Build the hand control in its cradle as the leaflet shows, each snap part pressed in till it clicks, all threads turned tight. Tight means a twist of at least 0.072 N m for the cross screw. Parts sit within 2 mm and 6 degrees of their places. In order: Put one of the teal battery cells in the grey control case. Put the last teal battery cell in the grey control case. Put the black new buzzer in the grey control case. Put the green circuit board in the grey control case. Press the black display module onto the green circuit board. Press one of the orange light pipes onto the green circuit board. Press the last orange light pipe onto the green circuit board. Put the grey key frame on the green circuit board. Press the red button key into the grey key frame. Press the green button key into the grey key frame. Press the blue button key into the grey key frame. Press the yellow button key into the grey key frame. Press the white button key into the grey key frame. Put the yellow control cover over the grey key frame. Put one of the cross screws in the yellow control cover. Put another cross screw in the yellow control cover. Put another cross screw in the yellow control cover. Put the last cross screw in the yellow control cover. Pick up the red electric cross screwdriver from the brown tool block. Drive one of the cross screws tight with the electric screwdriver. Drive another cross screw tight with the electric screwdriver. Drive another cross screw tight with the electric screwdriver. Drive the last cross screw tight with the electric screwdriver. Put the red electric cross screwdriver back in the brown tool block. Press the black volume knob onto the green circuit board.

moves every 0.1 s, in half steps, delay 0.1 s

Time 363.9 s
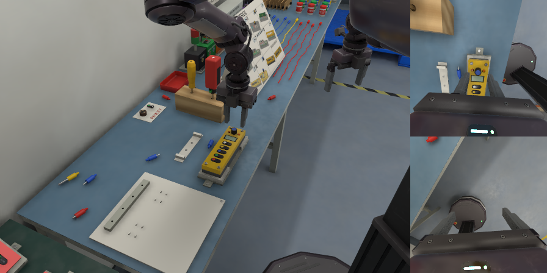C540 R610645489500600500594500533110e649589407 L521655459500600500590500456041e479545409

L537428453
L546442444
L549458441
L546472444
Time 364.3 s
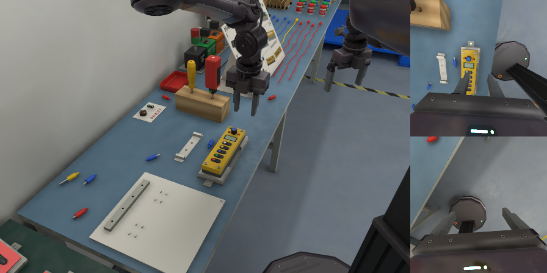C540 R610645489500600500594500533110e649589407 L528641450500600500590500456041e476542406

L535482457e501498503
L524488471
L512494488
hold
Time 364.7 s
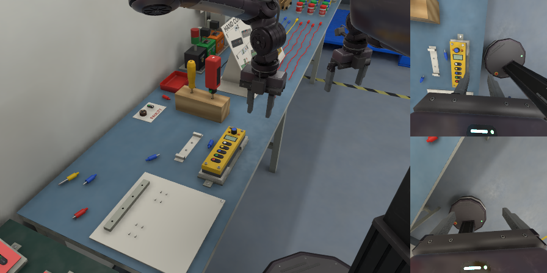C540 R610645489500600500594500533110e649589407 L535636441500600500590500456041e476542405

L502500496
hold
hold
hold
